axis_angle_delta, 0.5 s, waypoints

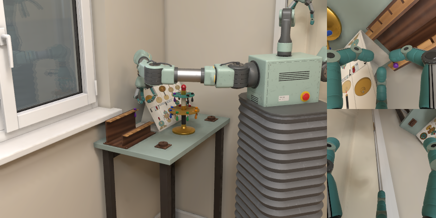R 206 -159 616, 42 0 -91, 65 70 30, 142, tips 0 -82 147, 71 41 147, -71 41 147. L 432 563 181, 5 -2 -100, -52 85 -5, 28, tips 0 22 133, 20 -11 133, -19 -11 132. Base. Camera -1546 959 729, 93 -23 -28, -25 -97 -2

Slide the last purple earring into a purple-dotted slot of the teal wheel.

right position: 0.1 -0.1 -0.1; rotation: 0.62 0.78 0.11 0.1
left position: 6.7 4.1 -5.4; rotation: 0.32 0.70 -0.64 4.3; thumb: 0.0 -0.1 0.0; index: 0.0 0.0 0.0; middle: -0.1 0.0 0.0
base: 0.0 0.0 0.0
